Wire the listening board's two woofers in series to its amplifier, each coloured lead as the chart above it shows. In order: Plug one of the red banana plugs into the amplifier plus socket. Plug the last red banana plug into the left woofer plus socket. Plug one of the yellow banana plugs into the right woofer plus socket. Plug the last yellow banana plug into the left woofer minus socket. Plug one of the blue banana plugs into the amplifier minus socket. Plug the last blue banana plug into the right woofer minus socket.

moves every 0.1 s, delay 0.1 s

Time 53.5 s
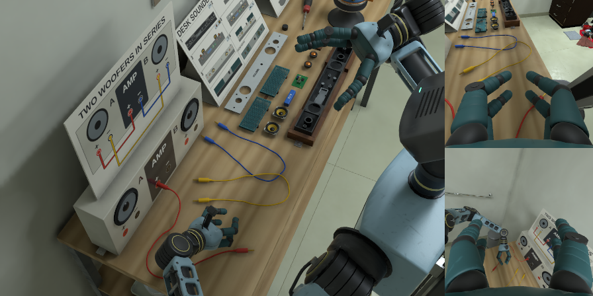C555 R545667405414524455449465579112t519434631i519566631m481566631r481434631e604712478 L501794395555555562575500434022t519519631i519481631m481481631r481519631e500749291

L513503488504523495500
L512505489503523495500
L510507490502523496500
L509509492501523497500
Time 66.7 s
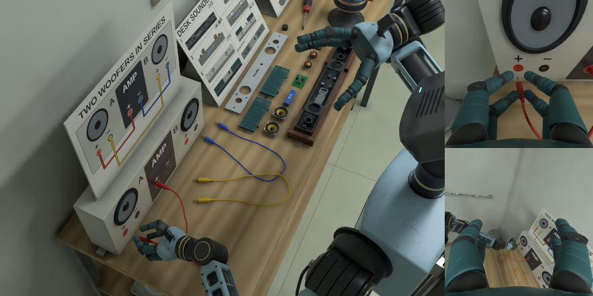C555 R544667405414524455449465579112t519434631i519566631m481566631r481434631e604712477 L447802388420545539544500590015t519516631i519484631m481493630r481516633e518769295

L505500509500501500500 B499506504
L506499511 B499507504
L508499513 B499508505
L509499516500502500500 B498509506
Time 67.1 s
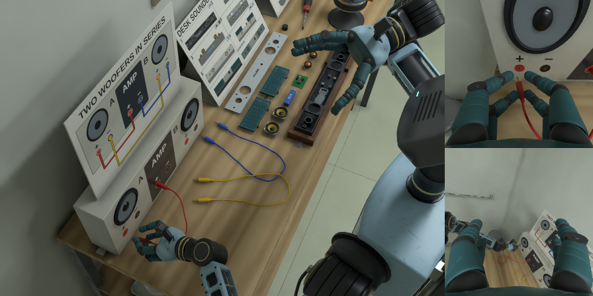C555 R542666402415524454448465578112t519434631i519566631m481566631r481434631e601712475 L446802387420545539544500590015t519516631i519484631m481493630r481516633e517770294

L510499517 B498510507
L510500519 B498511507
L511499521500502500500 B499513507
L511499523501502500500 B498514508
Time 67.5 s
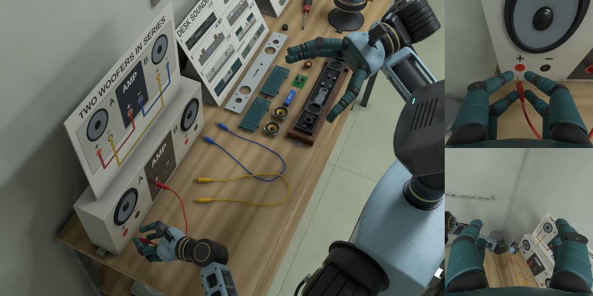C555 R539666398415524452447465577112t519434631i519566631m481566631r481434631e597712472 L447802387419545539543500590015t519516631i519484631m481493630r481516633e517773294

L513499524501503500500 B498514509
L514499525501503500500 B498515510
L515499527500503500500 B498516510
L514499528500503500500 B497516510
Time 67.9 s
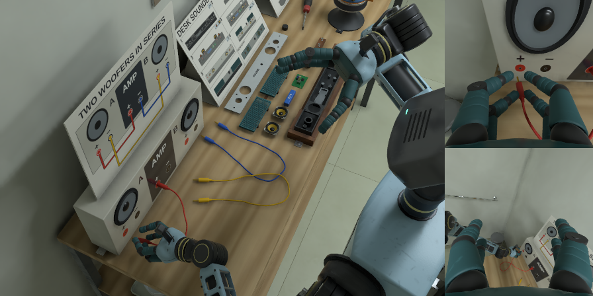C555 R535666391417524450445465576112t519434631i519566631m481566631r481434631e591712467 L446802387420545539544500590015t519516631i519484631m481493630r481516633e516775293

L515500529 B497516510
L516499530500503500500 B498517511
L517499531500503500500 B498518511
L515499531500503500500 B497518511
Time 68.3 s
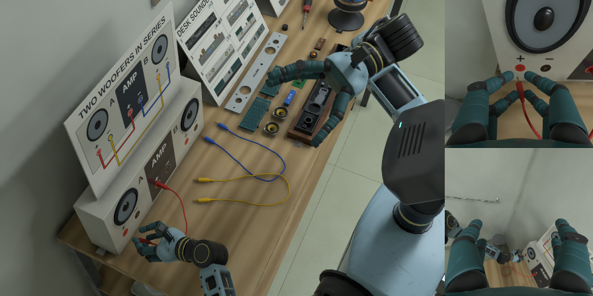C555 R530666383418524448442465574112t519434631i519566631m481566631r481434631e584712461 L446802387419545539544500590015t519516631i519484631m481493630r481516633e515778293

L516500531500503500500 B497518511
L516499531500503500500 B497518511
L517499531500503500500 B498518511
L516499531500503500500 B498518511
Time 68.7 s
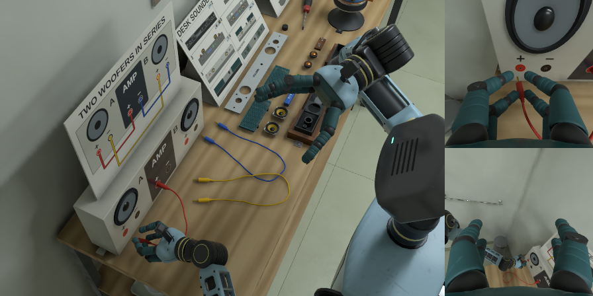C555 R526666374420524445440465572112t519434631i519566631m481566631r481434631e577712454 L446802387420545539544500590015t519516631i519484631m481493630r481516633e513780292

L516499530500503500500 B498517511
L515499530501503500500 B497517511
L516499529501503500500 B497516510
L516499528501503500500 B497516510
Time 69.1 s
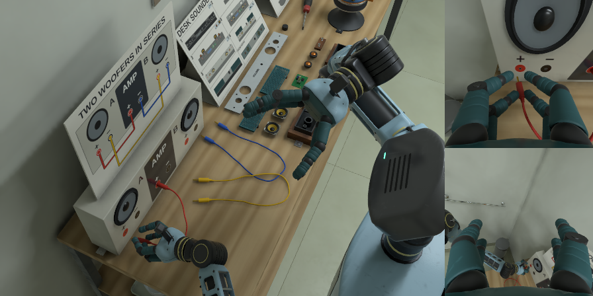C555 R521667366422524443438466570112t519434631i519566631m481566631r481434631e570712447 L446802387419545539544500590015t519516631i519484631m481493630r481516633e513780292

L515499526500503500500 B498515510
L513499526e500497521 B498515509
L512499524500502500500e499496520 B498514508
L512499523500502500500 B498513508
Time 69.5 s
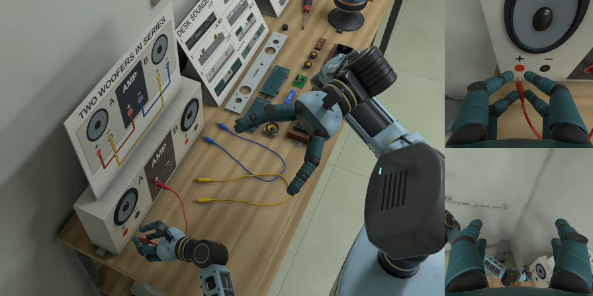C555 R518667359423524441436465569112t519434631i519566631m481566631r481434631e564712441 L446802387419544539544500590015t519516631i519484631m481493630r481516633e512780292

L512499521 B498512508
L511499519500502500500 B498511507
L510499517500502500500 B499510506
L509499515 B499509506
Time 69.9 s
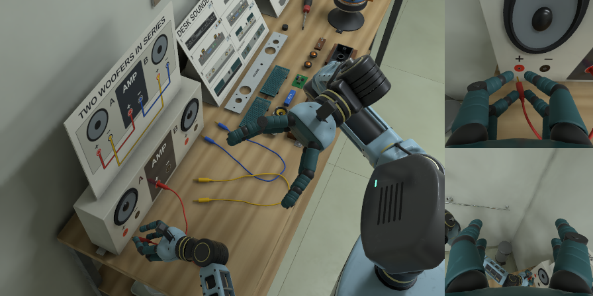C555 R515667353424524439435465567112t519434631i519566631m481566631r481434631e559712435 L447802388419544539544500590015t519516631i519484631m481493630r481516633e511778292

L507500513500502499500 B499508505
L506499511 B499507504
L505499508 B499505503
L504499507 B499504502
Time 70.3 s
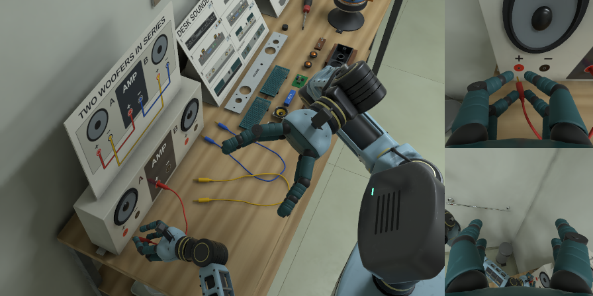C555 R513667349425524438434465566112t519434631i519566631m481566631r481434631e556712432 L447802388420545539544500590015t519516631i519484631m481493630r481516633e511778292

L503499505 B500503502
hold
hold
hold
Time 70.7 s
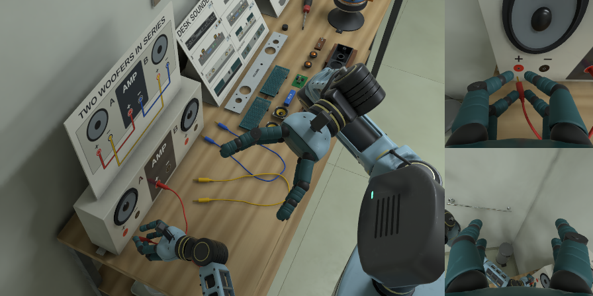C555 R513667348426524437433465566112t519434631i519566631m481566631r481434631e555712431 L447802388420545539544500590015t519516631i519484631m481493630r481516633e511777292

L502499499
hold
hold
hold
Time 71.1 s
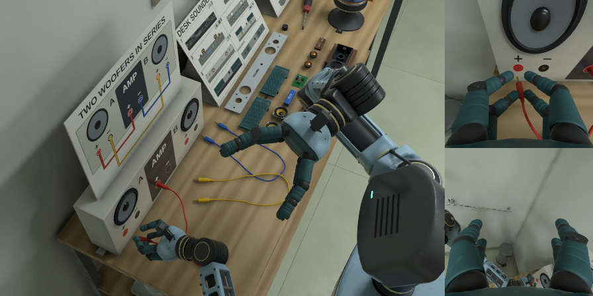C555 R513666348426524437433465566112t519434631i519566631m481566631r481434631e555712431 L447802388420545539544500590015t519516631i519484631m481493630r481516633e511777292

L500499498500502500500
L500499498500504500500
L500499497500505500500
L499499497500506500500
L499499497500506500500
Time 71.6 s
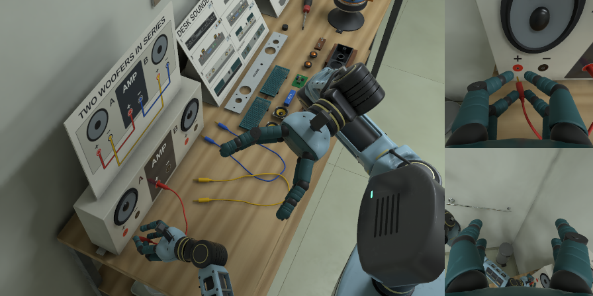C555 R513667348426524437433465566112t519434631i519566631m481566631r481434631e555712431 L447802388421545542547500588015t519516631i519484631m481493630r481516633e510777290

L499499498500506500500
L499499498501506500500
L500499498501506500500
L499499497500506500500
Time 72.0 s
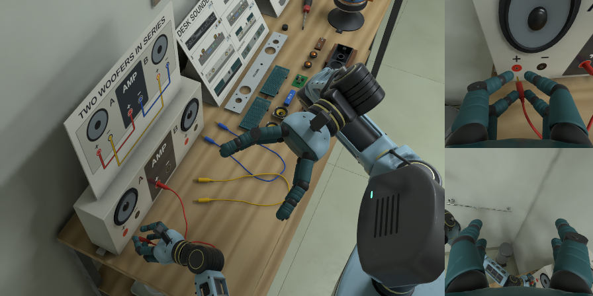C555 R513667348426524437433465566112t519434631i519566631m481566631r481434631e555712431 L447802387424545547553500585015t519516631i519484631m481493630r481516633e509778287

L500499497500506500500
L499499497500506500500
L499499497500505500500
hold
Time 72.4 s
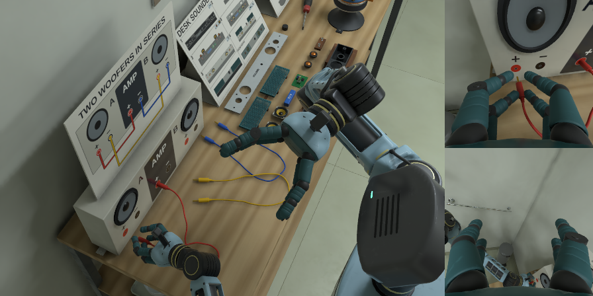C555 R513667348426524437433465566112t519434631i519566631m481566631r481434631e555712431 L446802387428545553559500581015t519516631i519484631m481493630r481516633e507778284

L500499499500502500500
hold
hold
hold
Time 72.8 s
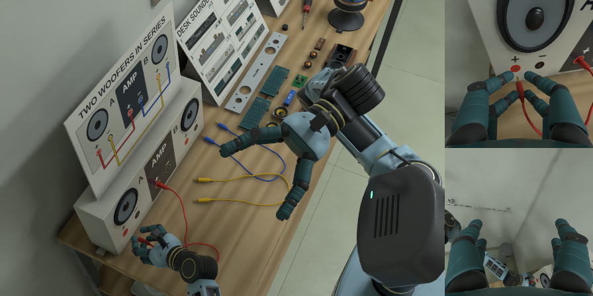C555 R513667348426524437433465566112t519434631i519566631m481566631r481434631e555712431 L446802387430545555562500579015t519516631i519484631m481493630r481516633e506778283

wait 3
L496500501
L491500504
L488499505
L489499505
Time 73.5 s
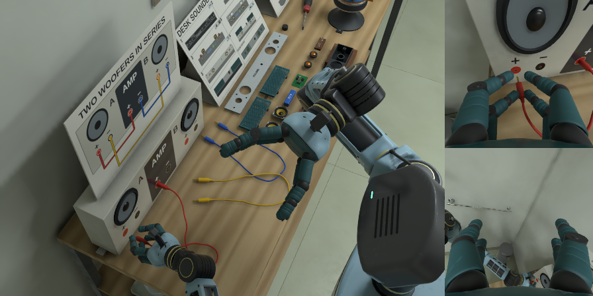C555 R513667348426524438433465566112t519434631i519566631m481566631r481434631e555712431 L444802388430545555562500579015t519516631i519484631m481493630r481516633e505777283

L492499504
L494500502
L495500501
L495500501
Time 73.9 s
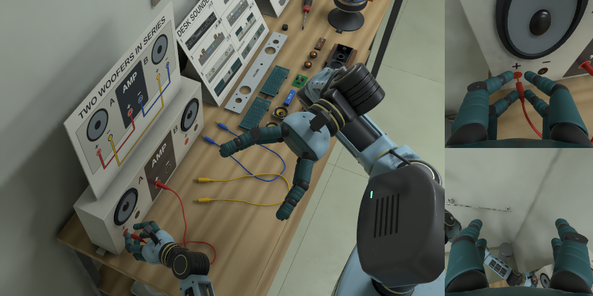C555 R513667348426524438433465566112t519434631i519566631m481566631r481434631e555712431 L441802389430545555562500579015t519516631i519484631m481493630r481516633e504776286

L495499502
L495500502
L494500503
L494499503
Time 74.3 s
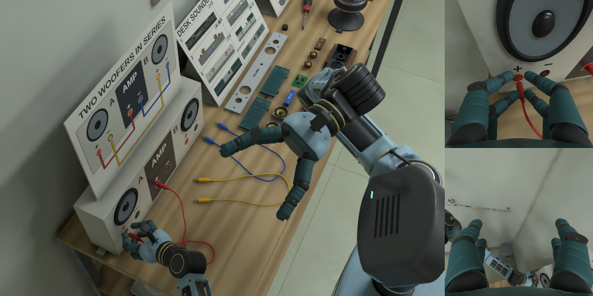C555 R513666348426524438433465566112t519434631i519566631m481566631r481434631e555712431 L439802390430545555562500579015t519516631i519484631m481494630r481517633e503775287

L495499502
hold
hold
Lm500507496
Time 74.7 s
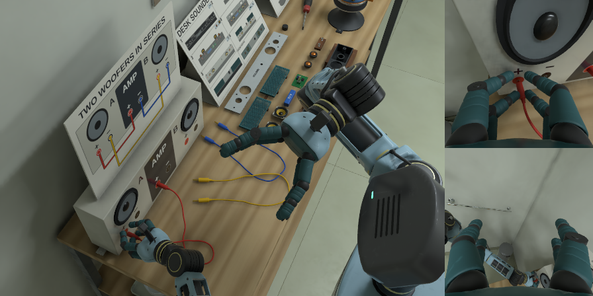C555 R513667348426524437433465566112t519434631i519566631m481566631r481434631e555712431 L438802391430546555562500579015t519516631i519485631m481495629r481517633e503774288

Lm500510494
Lm500509495r500486495
Lm500504498r500496499
Lt500501500i500499500m500500501r500502500
